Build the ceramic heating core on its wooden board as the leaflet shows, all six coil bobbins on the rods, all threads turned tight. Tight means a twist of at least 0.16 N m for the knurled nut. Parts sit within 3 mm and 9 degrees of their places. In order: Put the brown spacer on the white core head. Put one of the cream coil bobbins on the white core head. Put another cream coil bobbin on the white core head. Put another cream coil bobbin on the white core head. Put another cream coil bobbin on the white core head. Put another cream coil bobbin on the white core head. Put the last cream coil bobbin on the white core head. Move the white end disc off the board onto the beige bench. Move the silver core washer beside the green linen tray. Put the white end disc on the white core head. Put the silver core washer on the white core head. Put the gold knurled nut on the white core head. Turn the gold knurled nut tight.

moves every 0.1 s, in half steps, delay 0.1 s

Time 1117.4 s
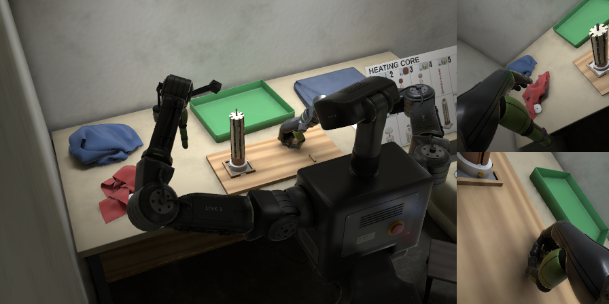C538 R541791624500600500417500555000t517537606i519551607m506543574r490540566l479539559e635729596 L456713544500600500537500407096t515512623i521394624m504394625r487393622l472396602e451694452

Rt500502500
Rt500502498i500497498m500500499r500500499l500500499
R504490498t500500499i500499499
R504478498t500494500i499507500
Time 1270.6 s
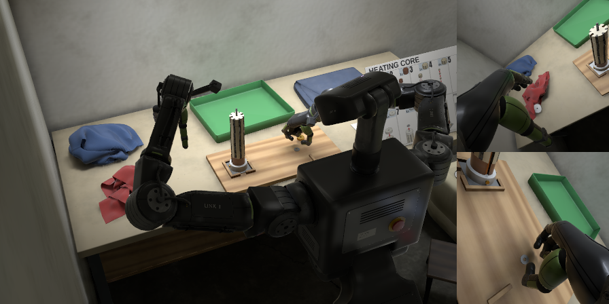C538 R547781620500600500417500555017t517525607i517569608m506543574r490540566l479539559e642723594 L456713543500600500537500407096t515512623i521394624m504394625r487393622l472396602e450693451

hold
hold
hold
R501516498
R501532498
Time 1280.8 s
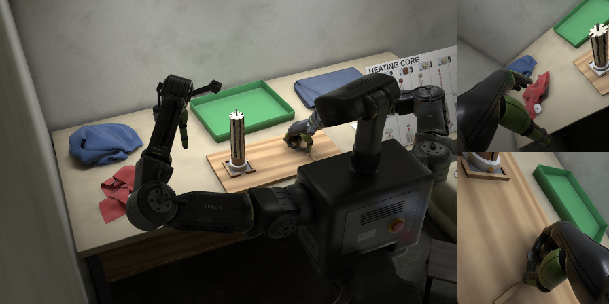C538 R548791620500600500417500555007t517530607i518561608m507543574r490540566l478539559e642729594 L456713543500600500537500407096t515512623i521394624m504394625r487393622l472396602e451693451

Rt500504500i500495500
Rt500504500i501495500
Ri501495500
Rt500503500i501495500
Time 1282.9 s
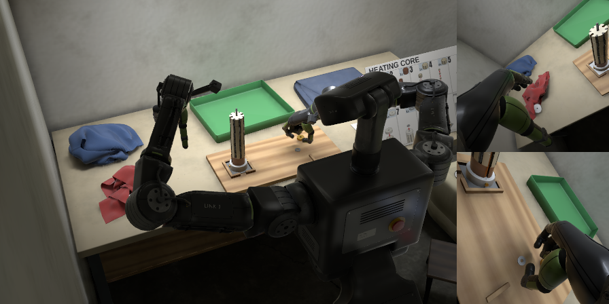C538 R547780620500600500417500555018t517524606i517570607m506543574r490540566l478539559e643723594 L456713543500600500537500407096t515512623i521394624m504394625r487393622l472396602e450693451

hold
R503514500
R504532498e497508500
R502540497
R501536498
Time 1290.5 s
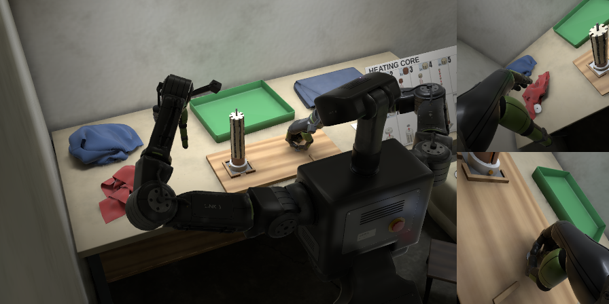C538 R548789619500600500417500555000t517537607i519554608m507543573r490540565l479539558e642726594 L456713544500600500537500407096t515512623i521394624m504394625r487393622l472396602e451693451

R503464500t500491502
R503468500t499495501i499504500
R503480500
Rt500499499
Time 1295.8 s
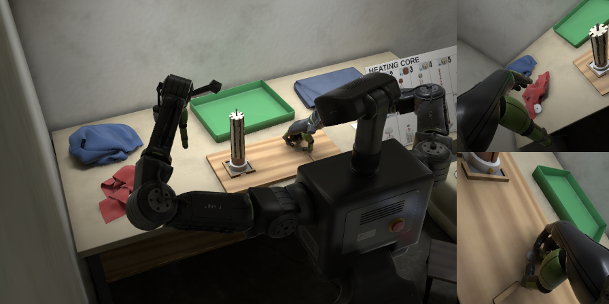C538 R548791620500600500417500555018t517524606i517570608m507543574r490540566l479539560e642727594 L456713544500600500537500407096t515512623i521394624m504394625r487393622l472396602e451693451

hold
hold
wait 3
Rt500505500i500495500
hold
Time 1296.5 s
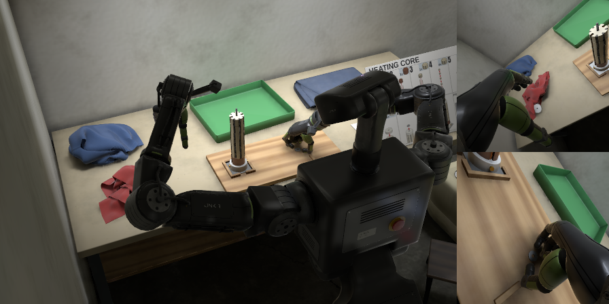C538 R548791620500600500417500555018t517524606i517570608m507543574r490540566l479539560e642727594 L456713543500600500537500407096t515512623i521394624m504394625r487393622l472396602e450693451

Ri501495500
Ri501495500
Ri501495500
Rt500497500i500495500
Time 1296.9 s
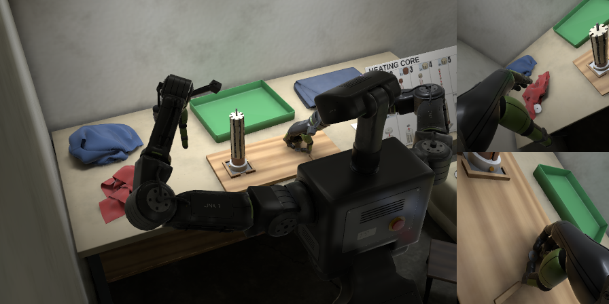C538 R548791620500600500417500555010t517529606i518563608m507543574r490540566l479539560e642727594 L456713543500600500537500407096t515512623i521394624m504394625r487393622l472396602e450693451

Rt500496500i500495500
Ri500495500
Ri501495500
Ri501495500
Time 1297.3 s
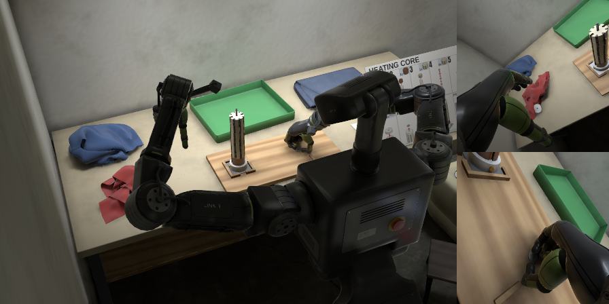C538 R548791620500600500417500555010t517525606i518557608m507543574r490540566l479539560e642727594 L456713543500600500537500407096t515512623i521394624m504394625r487393622l472396602e450693451

Ri501495500
Rt500501500i500499500
Rt500504499i500498498m500500499r500500499l500500499
Rt500505499i500498498m500500497r500500497l500500497
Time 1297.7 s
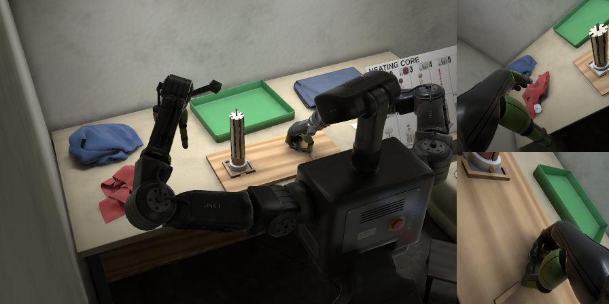C538 R548791620500600500417500555008t517526606i519553608m507543574r490540566l479539560e642727594 L456713543500600500537500407096t515512623i521394624m504394625r487393622l472396602e450693451

hold
Rt500503499i500498499m500500497r500500497
Rt501504501i500500502m499500503r500500503l500500502
hold
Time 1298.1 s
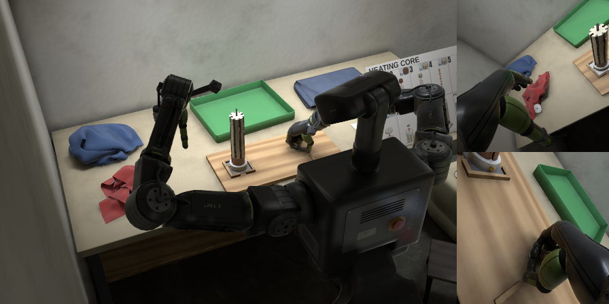C538 R548791620500600500417500555001t517531605i520551606m507543571r490540562l479539557e642727594 L456713543500600500537500407096t515512623i521394624m504394625r487393622l472396602e450693451

Rt500504501
Rt500505500
Rt500505500
Rt500505500
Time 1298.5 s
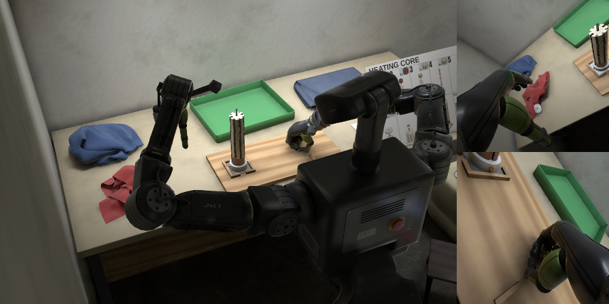C538 R548791620500600500417500555000t518536606i519551608m506543574r490540566l478539559e642727594 L456713543500600500537500407096t515512623i521394624m504394625r487393622l472396602e450693451

Rt500505500
Rt500505500
Rt500501499i500498499
Rt500503498i500496498m500500497r500500498l501500498
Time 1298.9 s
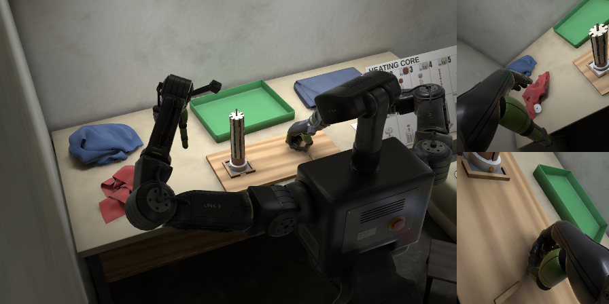C538 R548791619500600500417500555000t517540607i519552608m506543575r490540566l478539559e642727594 L456713543500600500537500407096t515512623i521394624m504394625r487393622l472396602e450693451

R501492498t500501498i500498498m500500498l501500499
R501480498t500495500i499506500r500500499
R503468500t500487500i498516500m500500501r500500501l500500501
R503462500t499485500i498517500m500500502l500500502
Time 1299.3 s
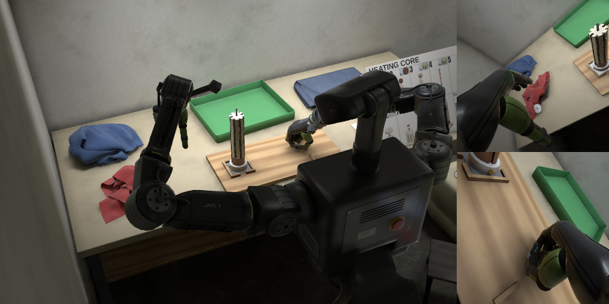C538 R548788620500600500417500555000t517535606i519557608m506543573r490540565l479539558e642726594 L456713544500600500537500407096t515512623i521394624m504394625r487393622l472396602e450693451

R501462498i498513500
R501464498t500494500i499506500
R503472500
hold
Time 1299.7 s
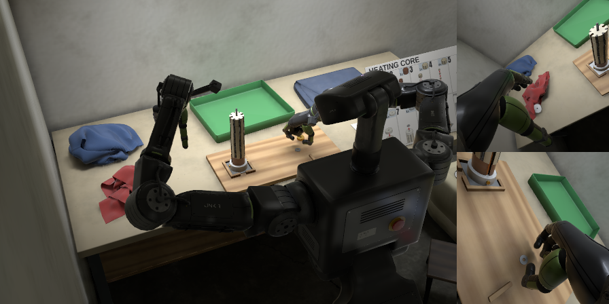C538 R548781620500600500417500555018t517524606i517570608m506543574r490540566l479539560e643723594 L456713543500600500537500407096t515512623i521394624m504394625r487393622l472396602e450693451

hold
hold
R501516498
R501532498
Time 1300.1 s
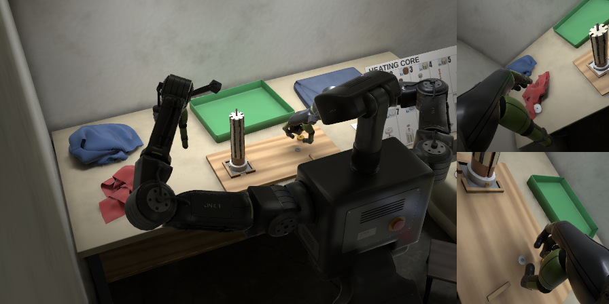C538 R548782620500600500417500555018t517524606i517570608m506543574r490540566l479539560e643723594 L456713543500600500537500407096t515512623i521394624m504394625r487393622l472396602e450693451

R501540498
R501538498
R501530498
R501518498
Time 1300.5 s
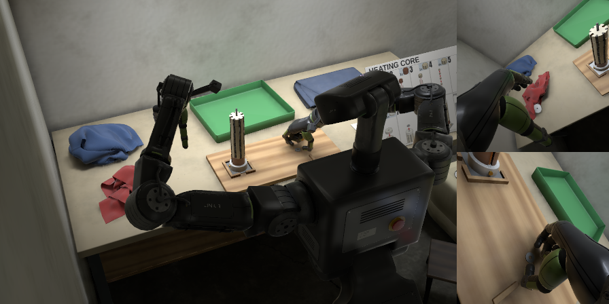C538 R548790619500600500417500555018t517524606i517570608m506543574r490540566l479539560e642727594 L456713544500600500537500407096t515512623i521394624m504394625r487393622l472396602e450693451

hold
R503500500
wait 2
Rt500505500i500495500
hold
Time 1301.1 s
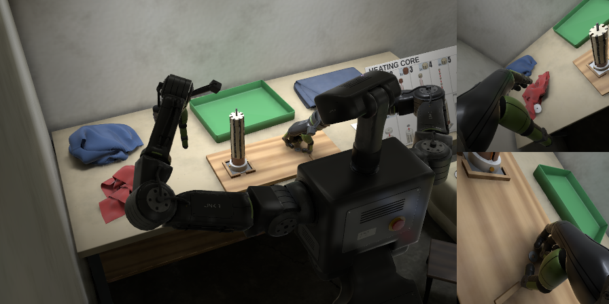C538 R548791619500600500417500555018t517524606i517570608m506543574r490540566l479539560e642728594 L456713543500600500537500407096t515512623i521394624m504394625r487393622l472396602e450693451

hold
Ri500495500
Rt500501500i500495500
Rt500497500i501495500
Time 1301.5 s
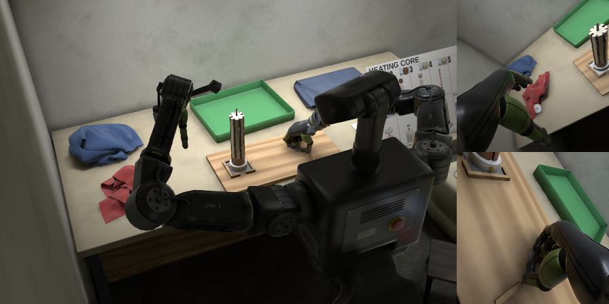C538 R548791619500600500417500555010t517529606i518563608m506543574r490540566l479539560e642728594 L456713543500600500537500407096t515512623i521394624m504394625r487393622l472396602e450693451

Ri501495500
Ri501495500
Ri500495500
Rt500499500i500495500
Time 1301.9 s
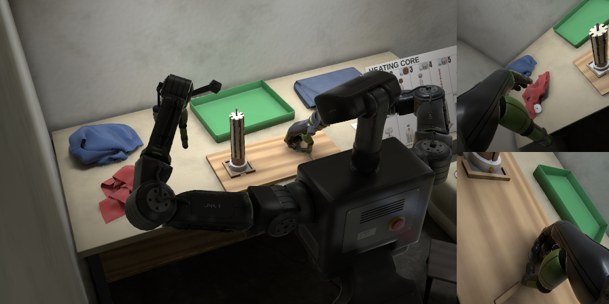C538 R548791619500600500417500555010t517526606i519557608m506543574r490540566l479539560e642728594 L456713543500600500537500407096t515512623i521394624m504394625r487393622l472396602e450693451

Ri500495500
Ri501495500
Rt500502500i500499499l500500499
Rt500504499i500498498m500500497r500500497l500500497
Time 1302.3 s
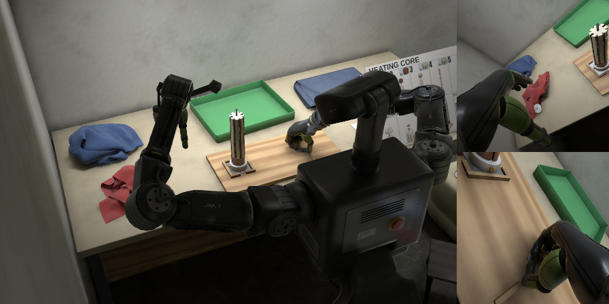C538 R548791619500600500417500555008t517526606i519553608m506543574r490540566l479539560e642728594 L456713543500600500537500407096t515512623i521394624m504394625r487393622l472396602e450693451

Rt500506499i500497498
Rm500500497
Rt500504501i500499501m500500502r500500502l500500502
Rt500504501
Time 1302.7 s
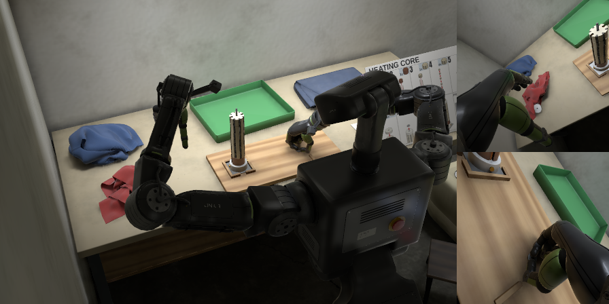C538 R548791619500600500417500555001t517531606i519550606m506543571r491540563l479539557e642728594 L456713543500600500537500407096t515512623i521394624m504394625r487393622l472396602e450693451

Rt500504501
Rt500505500
Rt500505500
Rt500505500
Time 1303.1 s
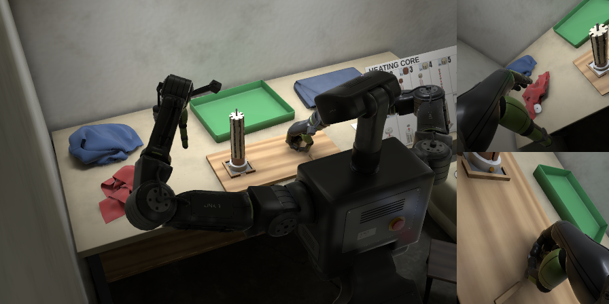C538 R548791619500600500417500555000t517537607i519551608m506543574r490540566l479540559e642728594 L456713543500600500537500407096t515512623i521394624m504394625r487393622l472396602e450693451

Rt500505500
Rt500503500
Rt501502498i501497498l500500499
R501492498t500500498i500498498
R501480498t500494500i499506500l500499500
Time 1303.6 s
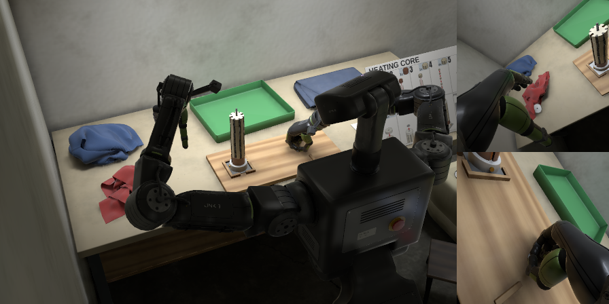C538 R548791619500600500417500555000t517540607i519552608m506543574r490540566l479540559e642728594 L456713543500600500537500407096t515512623i521394624m504394625r487393622l472396602e450693451

R503468500t500488501i498516501e502476501
R503462500t500486501i498517500
R501462498i498513500
R501464498t500494501
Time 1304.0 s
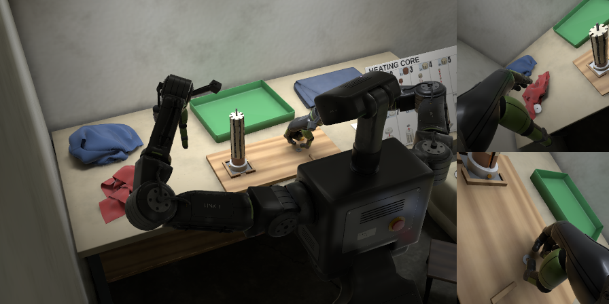C538 R548785619500600500417500555013t517528607i518566608m506543574r490540566l478539559e643724594 L456713543500600500537500407096t515512623i521394624m504394625r487393622l472396602e450693451

R503474500t500498499
Rt500499499
hold
R501498498
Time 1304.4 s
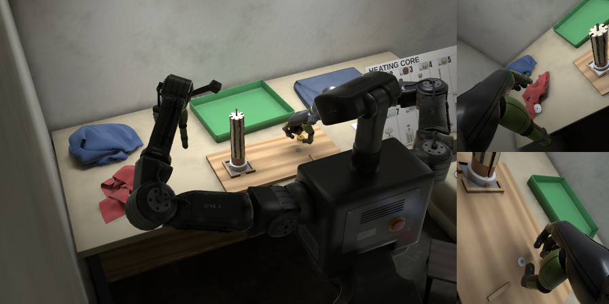C538 R548781619500600500417500555018t517524606i517570608m506543574r490540566l478539559e643722594 L456713544500600500537500407096t515512623i521394624m504394625r487393622l472396602e450693451

hold
R504506498
R504522498
R505536496
R505540496
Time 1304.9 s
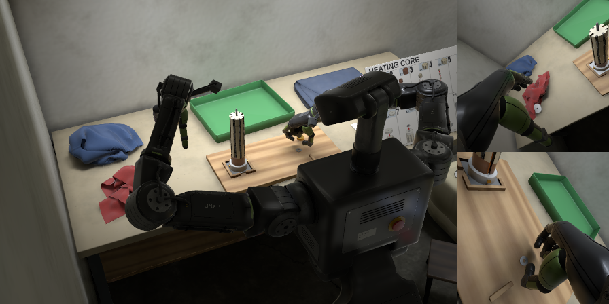C538 R548784619500600500417500555018t517524606i517570608m506543574r490540566l478539559e643724594 L456713543500600500537500407096t515512623i521394624m504394625r487393622l472396602e450693451

R506534499
R503524500
R501512498
hold
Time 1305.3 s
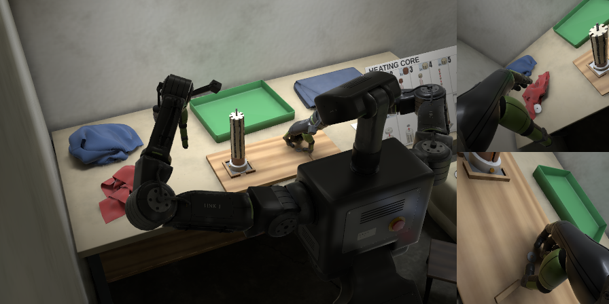C538 R548791619500600500417500555018t517524606i517570608m506543574r490540566l478539559e643728594 L456713544500600500537500407096t515512623i521394624m504394625r487393622l472396602e450693451

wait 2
Rt500505500i500495500
hold
Ri501495500
Ri501495500
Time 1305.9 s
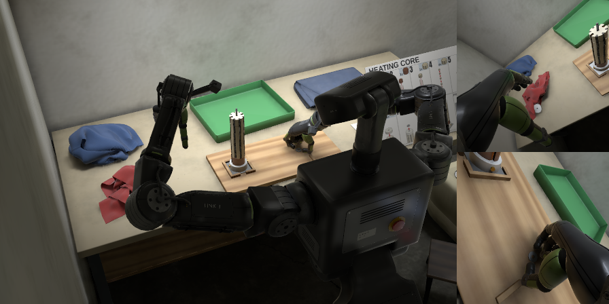C538 R548791619500600500417500555012t517528606i517566608m506543574r490540566l478539559e643728594 L456713543500600500537500407096t515512623i521394624m504394625r487393622l472396602e450693451

R503498500t500501500i500495500
Rt500497500i500495500
Rt500496500i501495500
Ri501495500
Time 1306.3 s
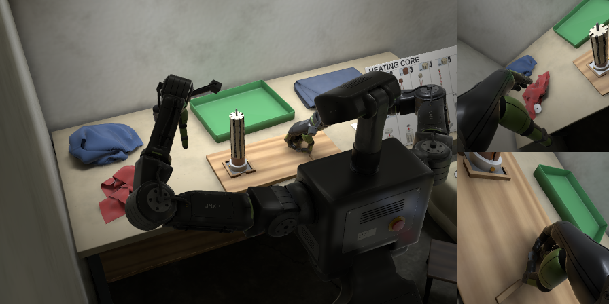C538 R548791619500600500417500555009t517528606i518561608m506543574r490540566l478539559e643728594 L456713543500600500537500407096t515512623i521394624m504394625r487393622l472396602e450693451

Ri501495500
Ri500495500
Ri500495500
Rt500501500i500499499
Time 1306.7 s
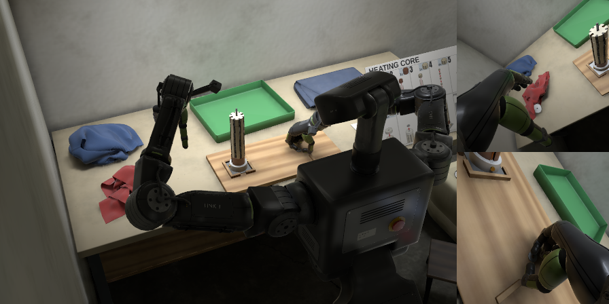C538 R548791619500600500417500555009t517525606i519555608m506543574r490540566l478539559e643728594 L456713543500600500537500407096t515512623i521394624m504394625r487393622l472396602e450693451

Rt500504499i500497498m500500499r500500499l501501499
Rt500505500i500497499m500500501r500500501l501500500
Rt500505500i500497500
Rt500504501l500500501
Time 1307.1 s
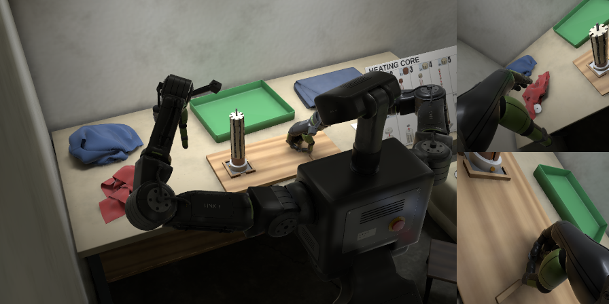C538 R548791619500600500417500555004t517529606i519552607m506543573r491540565l479539559e643728594 L456713543500600500537500407096t515512623i521394624m504394625r487393622l472396602e450693451

Rt500505500
Rt500505500
Rt500505500
Rt500505500
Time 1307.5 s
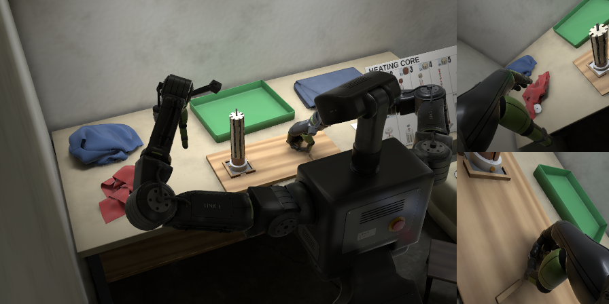C538 R548791619500600500417500555000t517535607i519551608m506543574r491540566l479539560e643728594 L456713543500600500537500407096t515512623i521394624m504394625r487393622l472396602e450693451

Rt500505500
Rt500505500
Rt500503499
Rt501502498i501497498m500500499r500500498l500500499
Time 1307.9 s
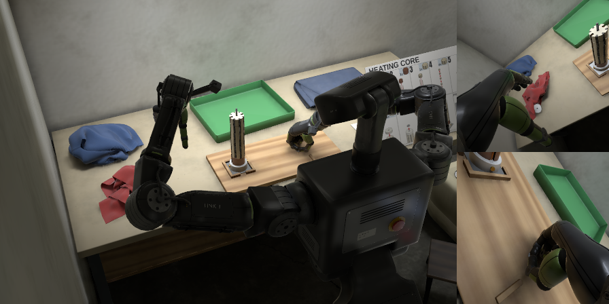C538 R548791619500600500417500555000t517540607i519552608m506543575r491540566l479539560e643728594 L456713543500600500537500407096t515512623i521394624m504394625r487393622l472396602e450693451

Rt501502498m500500497r500500497l500500497
R501490498t500500499i500499499m500500498l500500498
R501478498t500494501i499507501r499500500
R503468500t500488501i498516501m500500502r499500502l500500502
R503464500t500487500i498517500
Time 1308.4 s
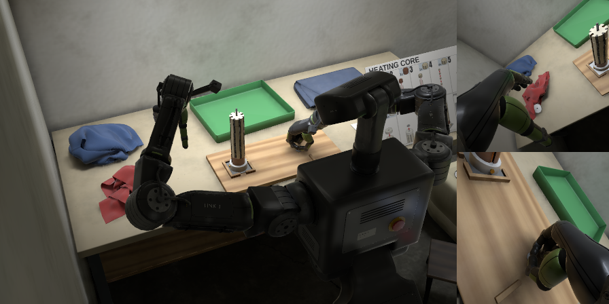C538 R548788619500600500417500555000t517537607i519554608m506543572r490540564l479539558e643726594 L456713544500600500537500407096t515512623i521394624m504394625r487393622l472396602e450693451

R503462500t499489501i498513500
R503464500
R501474498t500497500
Rt500499499
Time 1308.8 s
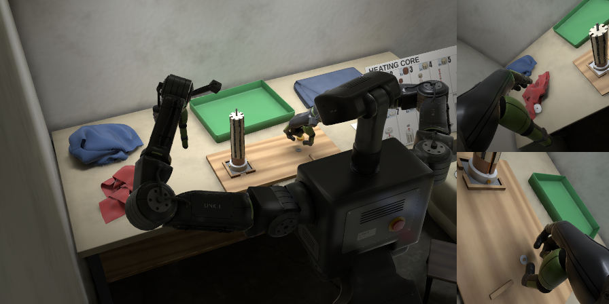C538 R548782619500600500417500555017t517525608i517570608m506543574r490540566l478539560e644724593 L456713543500600500537500407096t515512623i521394624m504394625r487393622l472396602e450693451

Re500488500
R503498500
hold
hold
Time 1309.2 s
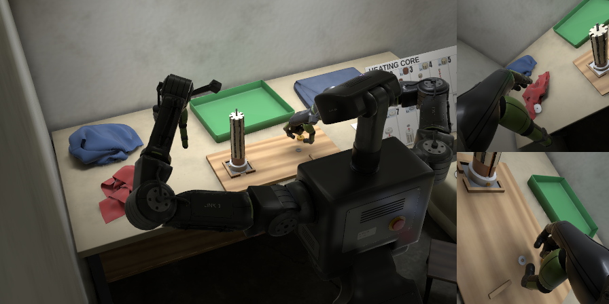C538 R548780619500600500417500555018t517524607i517570608m506543574r490540566l478539560e643722593 L456713544500600500537500407096t515512623i521394624m504394625r487393622l472396602e450692451

R503516500
R503532500
R501540498
R501538498
